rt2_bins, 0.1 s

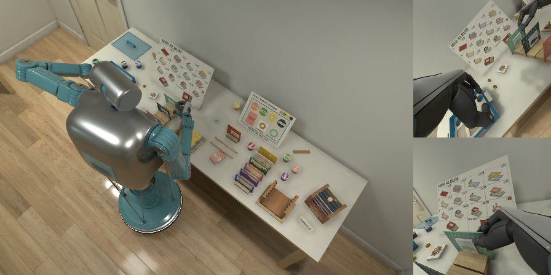R 454 -13 893, 17 85 -50, 98 -18 3, 0, tips 15 39 125, 21 53 126, 4 53 126. L 329 360 973, 0 0 -100, -95 30 0, 16, tips 17 -25 107, 17 -68 108, 6 -44 74. Base. Camera -414 -697 2438, 43 24 -87, 50 -87 1

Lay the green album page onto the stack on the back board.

0 128 128 128 128 128 128 255 129 134 125 128 124 126 128 126 126 128 128 128 128 128 128 211 128 128 128 128 128 128 128 128 128 128 128 128
